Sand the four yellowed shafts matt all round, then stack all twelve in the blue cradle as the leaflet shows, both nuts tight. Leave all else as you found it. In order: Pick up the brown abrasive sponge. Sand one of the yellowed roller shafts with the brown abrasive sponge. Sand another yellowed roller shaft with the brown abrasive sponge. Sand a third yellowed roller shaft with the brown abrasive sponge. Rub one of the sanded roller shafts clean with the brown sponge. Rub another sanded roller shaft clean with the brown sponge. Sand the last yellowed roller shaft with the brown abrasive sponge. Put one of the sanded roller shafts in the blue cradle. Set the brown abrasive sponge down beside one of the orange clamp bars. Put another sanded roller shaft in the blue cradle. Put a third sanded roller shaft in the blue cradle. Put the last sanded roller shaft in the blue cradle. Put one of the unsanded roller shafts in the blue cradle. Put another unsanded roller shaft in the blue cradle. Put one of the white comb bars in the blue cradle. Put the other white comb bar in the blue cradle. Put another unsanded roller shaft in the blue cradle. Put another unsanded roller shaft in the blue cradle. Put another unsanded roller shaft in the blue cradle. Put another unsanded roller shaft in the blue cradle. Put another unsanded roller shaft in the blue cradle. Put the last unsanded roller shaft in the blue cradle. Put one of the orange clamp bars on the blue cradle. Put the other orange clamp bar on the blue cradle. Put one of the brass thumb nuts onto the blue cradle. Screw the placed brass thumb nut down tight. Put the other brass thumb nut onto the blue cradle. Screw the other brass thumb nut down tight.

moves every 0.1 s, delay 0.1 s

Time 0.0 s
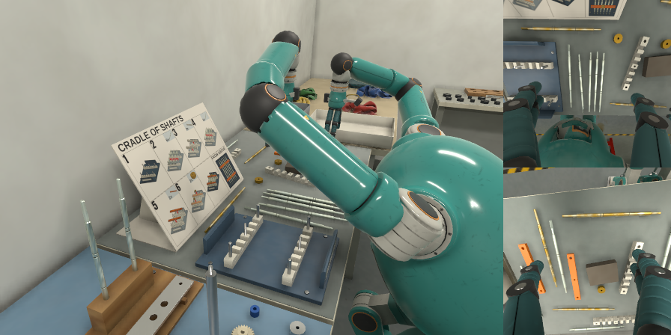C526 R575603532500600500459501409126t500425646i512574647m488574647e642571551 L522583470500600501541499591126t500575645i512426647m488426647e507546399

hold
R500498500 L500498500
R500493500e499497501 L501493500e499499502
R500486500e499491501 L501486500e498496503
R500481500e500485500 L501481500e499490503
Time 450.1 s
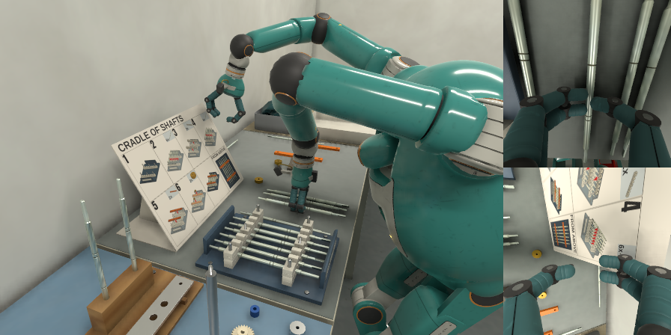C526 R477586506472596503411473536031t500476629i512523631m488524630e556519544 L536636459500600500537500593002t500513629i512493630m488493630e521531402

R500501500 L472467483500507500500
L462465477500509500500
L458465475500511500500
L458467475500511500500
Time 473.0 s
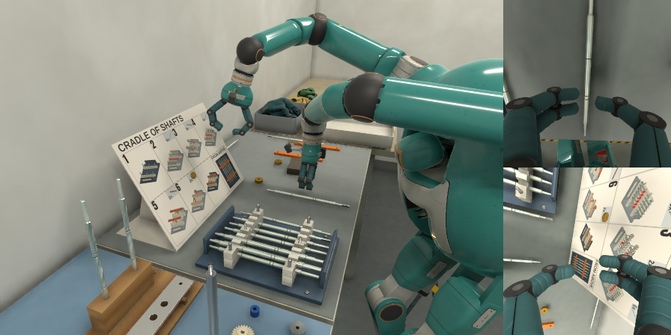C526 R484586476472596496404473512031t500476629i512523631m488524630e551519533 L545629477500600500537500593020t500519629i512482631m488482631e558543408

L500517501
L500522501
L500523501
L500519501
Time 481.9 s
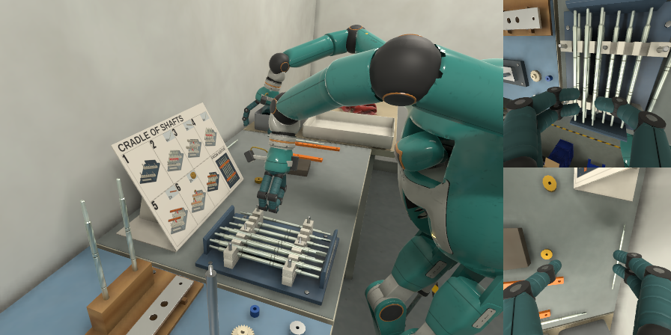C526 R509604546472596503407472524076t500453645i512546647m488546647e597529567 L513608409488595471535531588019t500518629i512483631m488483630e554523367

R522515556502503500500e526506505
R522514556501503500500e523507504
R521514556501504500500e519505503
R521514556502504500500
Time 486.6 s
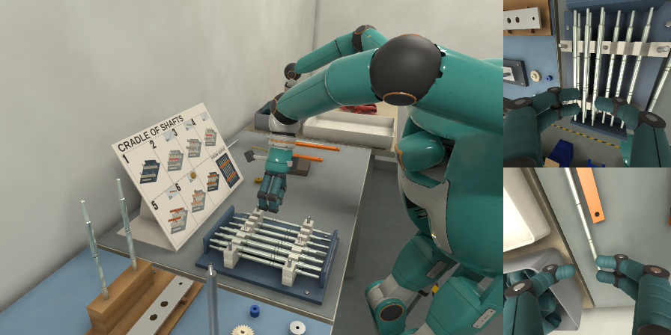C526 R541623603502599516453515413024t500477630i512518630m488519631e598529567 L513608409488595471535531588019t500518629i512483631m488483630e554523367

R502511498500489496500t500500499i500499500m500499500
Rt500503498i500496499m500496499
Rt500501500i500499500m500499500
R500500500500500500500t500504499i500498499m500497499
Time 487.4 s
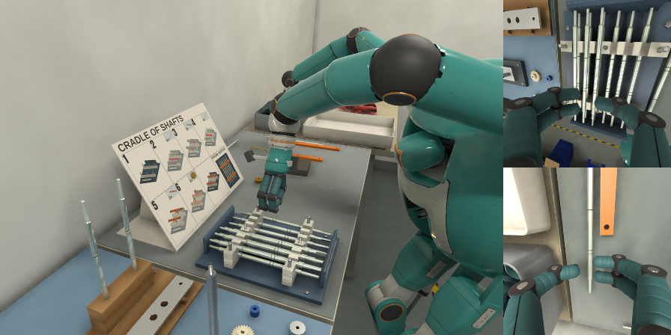C526 R541628602505598517467517407018t500482629i512517630m488517630e596530567 L513608409488595471535531588019t500518629i512483631m488483630e554523367

hold
R500503500
R501508500500501500500
R502516501500502500500
R502521500500503500500
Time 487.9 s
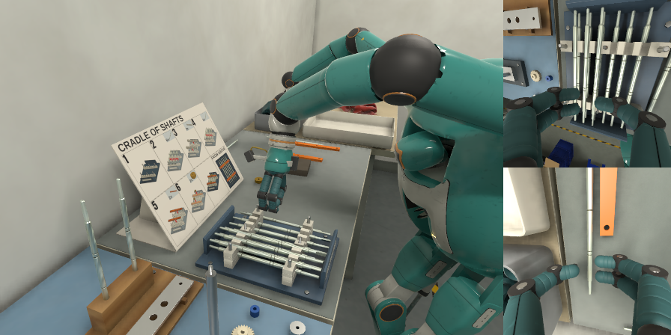C526 R542630602506598516466517407020t500481630i512518631m488518630e594531567 L513608409488595471535531588019t500518629i512483631m488483630e554523367

R501522500
R501520500500502500500
R501516500499501501500
R500512500498500501500
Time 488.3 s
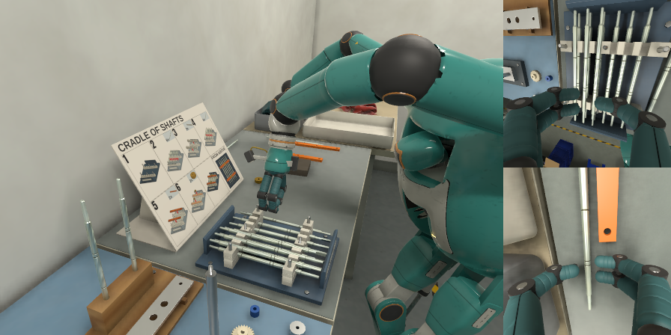C526 R542639602507599516463517409020t500481630i512518631m488518630e590534566 L513608409488595471535531588019t500518629i512483631m488483630e554523367

R500507500494500503500
R499504499490500504500
R500502499490500504500
R500502499493500503500
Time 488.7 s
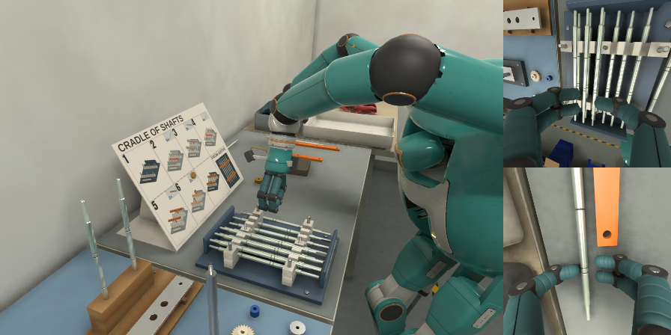C526 R542642601502600505462505407020t500481630i512518631m488518630e588536566 L513608409488595471535531588019t500518629i512483631m488483630e554523367

hold
R499501500499500501500
hold
Rt500506500i500495500m500495500
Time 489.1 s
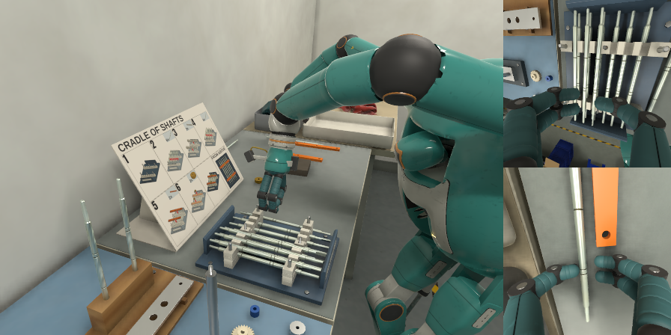C526 R542643601500600500462500407020t500481630i512517630m488518630e588536566 L513608409488595471535531588019t500518629i512483631m488483630e554523367

hold
Rt500502500
Rt500498500i500495500m500495500
Rm500495500
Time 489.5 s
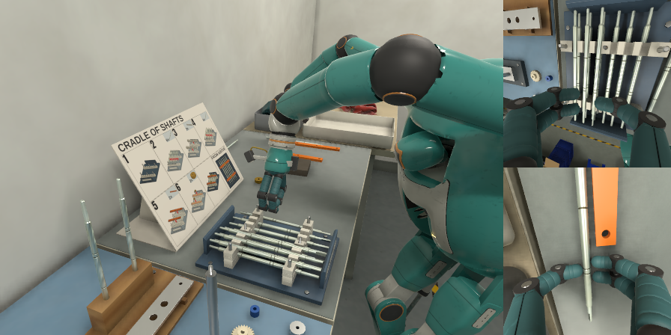C526 R542643601500600500462500407011t500485630i512513630m488514630e588536566 L513608409488595471535531588019t500518629i512483631m488483630e554523367

R501500500i500496500
Ri500496500m500495500
R500500500i500496500m500495500
Ri500496500m500495500
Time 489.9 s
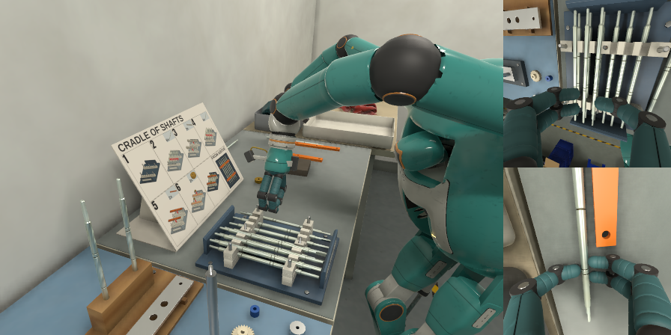C526 R542643601500600500462500407009t500483630i512508630m488508630e588536566 L513608409488595471535531588019t500518629i512483631m488483630e554523367

Rt500505498i500499499m500498499
Rt500513494i500494496m500494496
Rt500519488i500489492m500489491
Rt500519487i500487491m500486490
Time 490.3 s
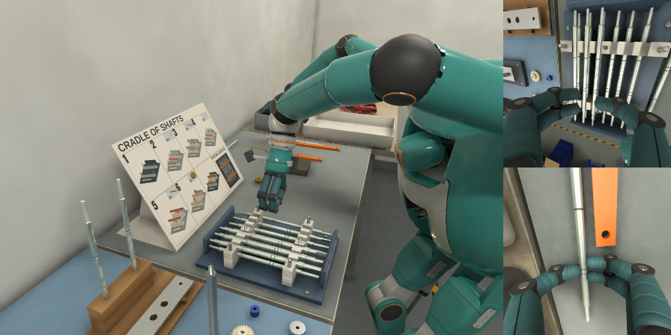C526 R542643601500600500462500407004t500486629i512507630m488506630e588536566 L513608409488595471535531588019t500518629i512483631m488483630e554523367

Rt500518488i500485491m500484490
Rt500518488
hold
Rm500484489
R500499500 L500499497
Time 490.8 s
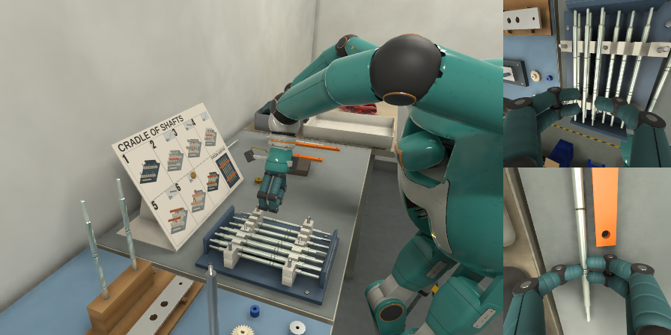C526 R542643601500600500462500407003t500487629i512506630m488506630e588536566 L513608409488595471535531588019t500518629i512483631m488483630e554523367

R500497500 L499496490501500500500
R500490500 L497492478502501501500
R500481499 L495487464504501503500
R499474490499495500500 L495484453505501503500
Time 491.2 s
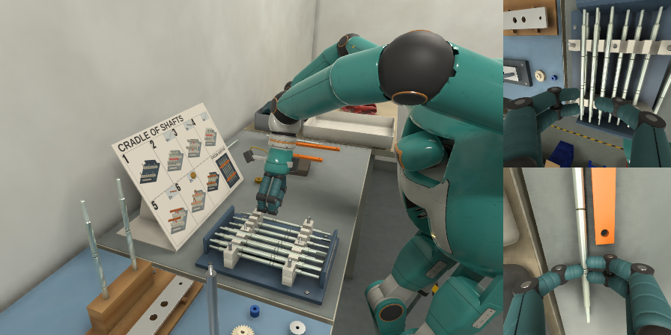C526 R542638601500600500462500407002t500487629i512506630m488506630e591534566 L511605400485596474535529589019t500518629i512483631m488483630e557520357

R497470473498488500500 L494482447506501503500
R495469459498482500500i500484489 L494482446506501503500
R494469451498478501500e529488501 L494482446507500504500e529492452
R493470448497475501500e526493501 L493481446506500504500
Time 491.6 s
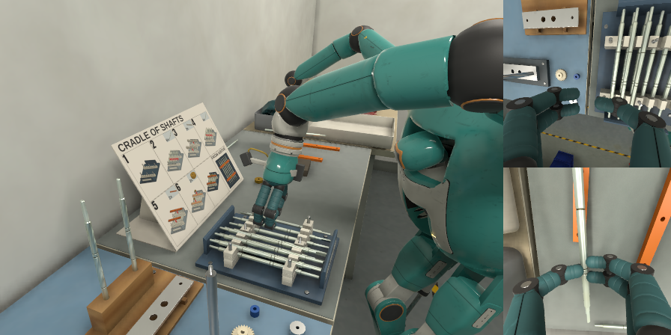C526 R540625585499600498487498401002t500487629i512506630m488506630e602527567 L509597377480597484535523591019t500518629i512483631m488483630e568516334

R493470446497475501500 L493481446506501503500
R493471446497475502500 L494482447506501503500
R492474446498474502500 L494484450506501503500
R492477444498474502500 L495485460504501503500
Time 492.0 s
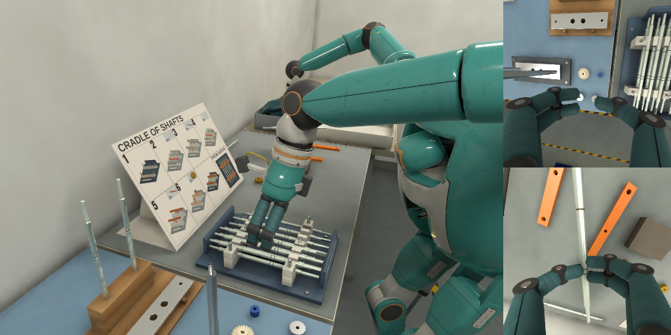C526 R538612562497600495526496403002t500487629i512506630m488506630e609525567 L506589355475597493535516592019t500518629i512483631m488483630e581517318

R492482443497474502500 L497491473503500502500
R492488442497473503500 L498495486
R492494440498472503500 L499498495
R492498439498471503500 L499499499
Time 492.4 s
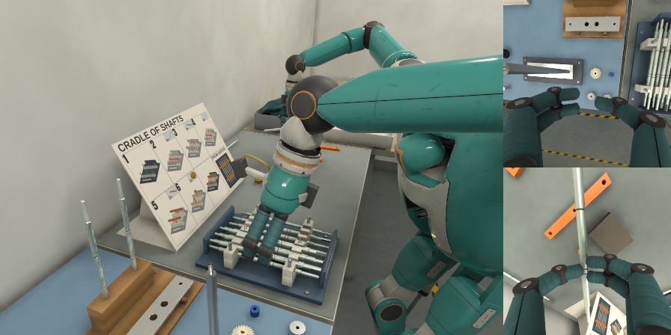C526 R535606537496599491562495422002t500487629i512506630m488506630e605525567 L505586347473596496535514593019t500518629i512483631m488483630e586518314

R491499439498471504500
R492499439498472504500
R492500438499472505500
R492500438499471505500
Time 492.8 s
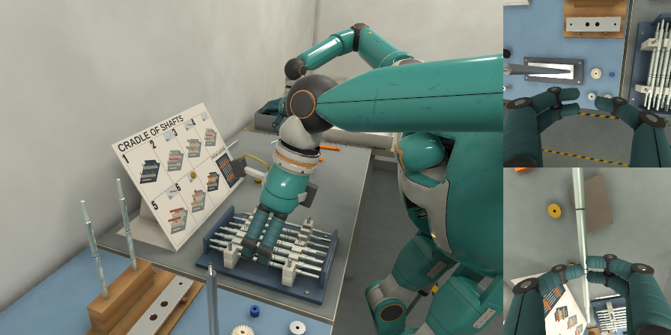C526 R532606510494599487589499455002t500487629i512506630m488506630e591528565 L505586347473596495535514593019t500518629i512483631m488483630e585518314

R492499438499471505500
R492499439499472506500e454505480
R492500438499472506500e453502476
R492500439499472506500e453503471
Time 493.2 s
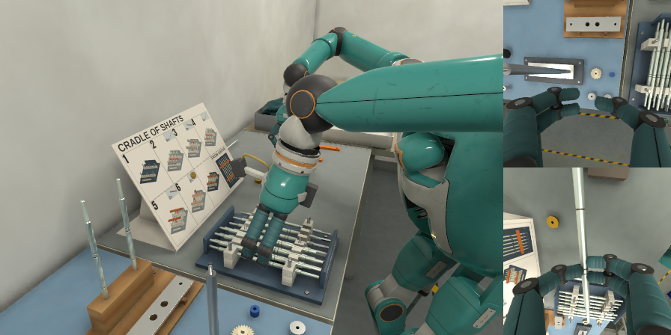C526 R529606483493598483600507497002t500487629i512506630m488506630e570530556 L505586347473596495535514593019t500518629i512483631m488483630e585518314

R493501439499472507500e455504467
R493503439500472507500
R492505440500472507500
R493510441500473507500
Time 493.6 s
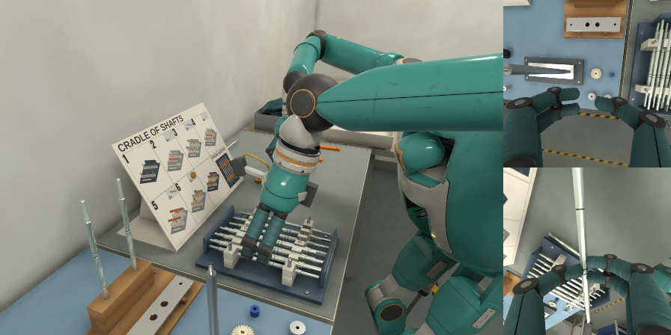C526 R526608457492597479591516539002t500487629i512506630m488506630e551533540 L505586347473596495535514593019t500518629i512483631m488483630e585518314

R493512441500473508500
R493514441500473509500e470511451
R493515442500473509500e474512448
R492515443500474508500e479513450
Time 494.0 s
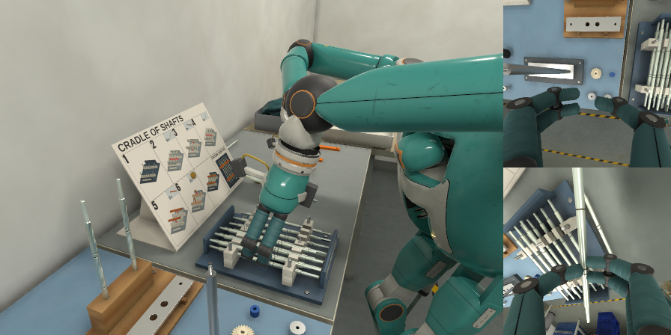C526 R523614431490596475565526571002t500487629i512506630m488506630e537539518 L505586347473596495535514593019t500518629i512483631m488483630e585518314

R493515446500475508500e484514451
R494511455500480508500e490510459
R496508469500486506500e494507472
R497504484500492503500t500518489i500484488
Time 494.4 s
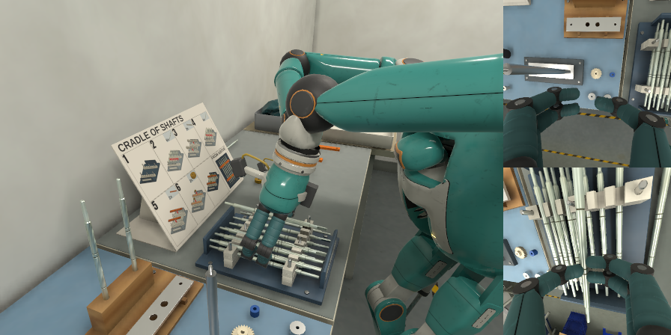C526 R521619411489595472538530587002t500487629i512506630m488506630e532543500 L505586347473596496535514593019t500518629i512483631m488483630e585518314

R499501495
hold
hold
R500500500
